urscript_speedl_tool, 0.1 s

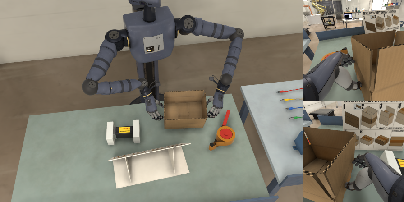R 6 1391 1004, 57 82 7, -7 13 -99, 66, tips 15 6 125, 21 87 125, 4 87 125, -13 88 122, -27 88 110. L 280 1388 1006, -57 81 -9, -6 8 100, 66, tips 14 -6 124, 21 -87 125, 4 -87 125, -12 -88 122, -27 -89 109. Base. Camera 2273, -3 79 62, 100 4 0

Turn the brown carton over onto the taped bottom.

speedl(in_tool([-0.017, -0.023, 0.060, -0.51, -0.05, -0.30]), a=5) # right
rq_move(90) # right
set_thumb([0.000, 0.000, 0.000]) # right
set_index([0.000, 0.000, 0.000]) # right
set_middle([0.000, 0.000, 0.000]) # right
set_ring([0.000, 0.000, 0.000]) # right
set_little([0.000, 0.000, 0.000]) # right
speedl(in_tool([-0.042, 0.023, 0.041, 0.49, -0.03, 0.40]), a=5) # left
rq_move(84) # left
set_thumb([0.009, 0.001, -0.001]) # left
set_index([0.000, 0.000, 0.000]) # left
set_middle([0.000, 0.000, 0.000]) # left
set_ring([0.000, 0.000, 0.000]) # left
set_little([0.000, 0.000, 0.000]) # left
set_base([0.000, 0.000, 0.00])
